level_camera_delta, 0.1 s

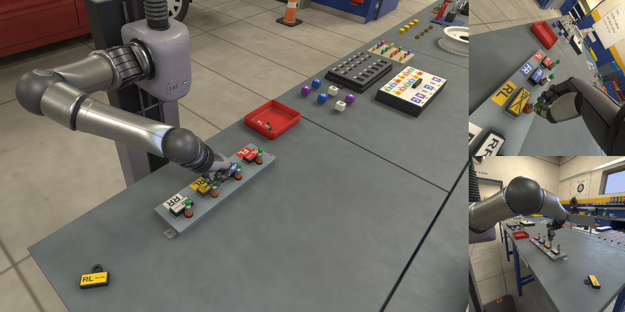R -22 600 557, -1 100 0, 77 1 64, 4, tips 15 29 104, 20 47 105, 5 44 105, -9 34 51. Base. Camera 1524, 3 68 74, 100 -4 0

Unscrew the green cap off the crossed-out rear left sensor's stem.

R501500501501433499496t499510497i499494498m500495497r500500499 B500500500
